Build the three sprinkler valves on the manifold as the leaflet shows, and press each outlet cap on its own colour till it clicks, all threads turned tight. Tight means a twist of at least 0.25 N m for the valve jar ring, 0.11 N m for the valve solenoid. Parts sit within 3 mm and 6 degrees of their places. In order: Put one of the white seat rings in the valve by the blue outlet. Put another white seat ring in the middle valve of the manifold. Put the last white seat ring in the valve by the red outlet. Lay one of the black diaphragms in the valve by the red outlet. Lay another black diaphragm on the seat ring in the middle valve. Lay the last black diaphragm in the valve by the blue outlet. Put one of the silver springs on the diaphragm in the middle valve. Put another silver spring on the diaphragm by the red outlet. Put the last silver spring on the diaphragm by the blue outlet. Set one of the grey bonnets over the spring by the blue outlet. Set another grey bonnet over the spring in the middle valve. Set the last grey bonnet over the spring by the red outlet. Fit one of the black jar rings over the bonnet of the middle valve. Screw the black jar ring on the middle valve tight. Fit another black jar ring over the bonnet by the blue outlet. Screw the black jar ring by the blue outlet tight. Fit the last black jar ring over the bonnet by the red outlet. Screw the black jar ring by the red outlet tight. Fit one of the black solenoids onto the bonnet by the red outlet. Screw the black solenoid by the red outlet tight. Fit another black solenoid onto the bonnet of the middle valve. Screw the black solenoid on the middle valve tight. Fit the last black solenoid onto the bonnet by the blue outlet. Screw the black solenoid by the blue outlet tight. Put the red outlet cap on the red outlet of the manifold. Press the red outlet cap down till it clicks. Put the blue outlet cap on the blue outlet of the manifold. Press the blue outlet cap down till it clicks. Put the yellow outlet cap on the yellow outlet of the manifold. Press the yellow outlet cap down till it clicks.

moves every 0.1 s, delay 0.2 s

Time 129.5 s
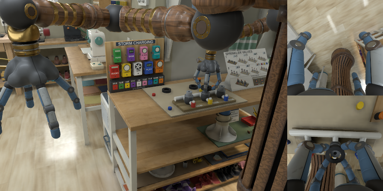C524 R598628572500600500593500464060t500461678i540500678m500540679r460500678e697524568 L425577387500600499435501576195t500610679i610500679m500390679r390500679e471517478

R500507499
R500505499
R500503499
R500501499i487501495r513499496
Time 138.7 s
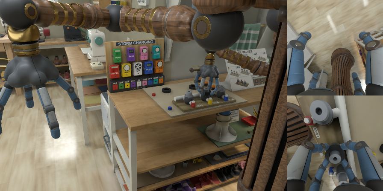C524 R598635572500600499562501578060t500460678i539499678m500540678r460499679e690594532 L425577387500600500435501576195t500610679i610500679m500390679r390500679e471517478

hold
R500499500
Rt500508497i490500496m501489496r512500495
R500499500500501500500t500504499i496500498m501495498r505500498e501497506
Rt500499500i501500500m500501500r500501500e504493508
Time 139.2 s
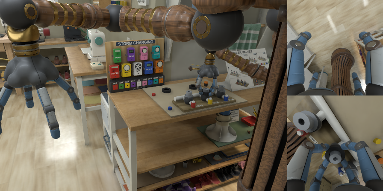C524 R598635572500600500586500551060t500461678i539499678m500540678r460500679e686600527 L425577387500600500435501576195t500610679i610500679m500390679r390500679e471517478

R500499500500493500500r499500500e511483515
R500499500500481500500t500498500i502500500m500502500r499500500e514477519
R500499500500474500500t500498500i502500500m500502500r498500500
R501499499500472501500t500496500i504500500m500504500r497501500
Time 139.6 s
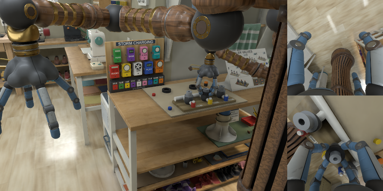C524 R598635572500600500584500554063t500459678i541499678m500542679r458499679e688596530 L425577387500600500435501576195t500610679i610500679m500390679r390500679e471517478

R501499499500466501500r497501500e512477517
R500499499500456500500i503500500r497501500
R500499499500450500500t500499500i502500500r498500500e512465525
R500499499499448501500t500499500i502501500
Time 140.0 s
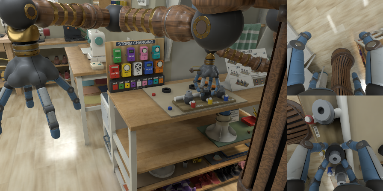C524 R598635572500600500552500585070t500456679i544499678m500545679r455500679e694587537 L425577387500600500435501576195t500610679i610500679m500390679r390500679e471517478

R501499499499448501500t500499500m500501500
R501499499500448500500t500499500e506466521
R500499499500448500500
R500498499499449500500
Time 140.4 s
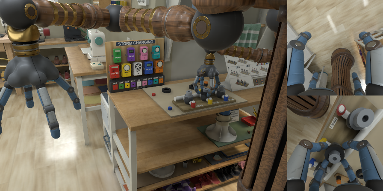C524 R598635572500600500485500599072t500454679i546500678m500546679r453500679e699572547 L425577387500600499435501576195t500610679i610500679m500390679r390500679e471517478

R500498499500450500500
R501499499500453501500e500478511
R500499499499457501500
R500499498500459500500
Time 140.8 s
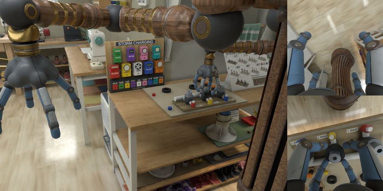C524 R598635572501600500413501550073t500454679i546500678m500547679r453500679e701557555 L425577387500600499435501576195t500610679i610500679m500390679r390500679e471517478

R500499499500457500500
R500499499500453500500
R500499499500451500500
R501499499500450500500
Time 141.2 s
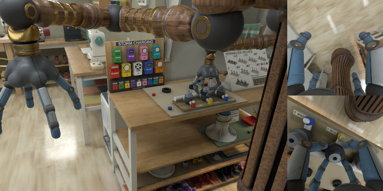C524 R598635572500600500401500485073t500454679i546500678m500547679r453500679e700548560 L425577387500600499435501576195t500610679i610500679m500390679r390500679e471517478

R501499499500450500500
R500498499500451500500
R500498499500452500500
R500499499500453500500
